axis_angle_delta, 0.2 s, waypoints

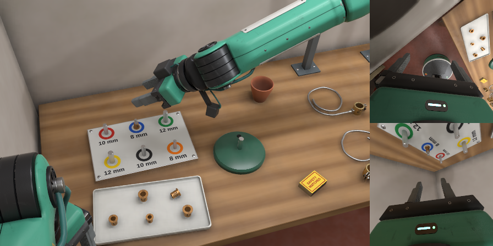R 816 -206 138, 78 12 -61, -17 99 -2, 50. L 651 237 244, 0 0 -100, 0 -100 0, 110. Camera 408 340 783, 32 -59 -74, -87 -49 0

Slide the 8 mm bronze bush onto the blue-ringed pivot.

done
